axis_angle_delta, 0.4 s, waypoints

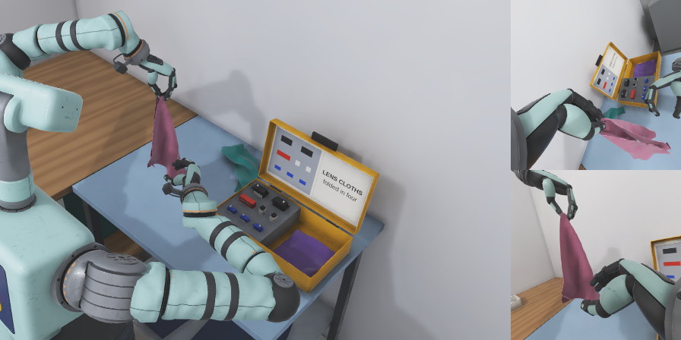R 452 40 1008, -4 91 -40, 95 17 27, 26, tips 12 20 104, 18 59 105, 3 59 105. L 508 124 1171, 0 0 -100, -83 56 0, 0, tips 12 -35 103, 19 -44 105, 4 -43 103. Base. Camera -219 -754 1910, 60 47 -65, 65 -75 6

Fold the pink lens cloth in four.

right position: 0.1 1.1 0.2; rotation: 0.85 -0.43 0.31 1.6; gripper: 2.6; thumb: 0.0 0.0 0.0; middle: 0.0 0.0 0.0
left position: 0.3 0.4 0.1; rotation: -0.12 -0.39 -0.91 1.1; thumb: 0.2 -1.5 -0.7; index: -0.2 1.1 -0.5; middle: 0.1 0.3 -0.2
base: 0.0 0.0 0.0
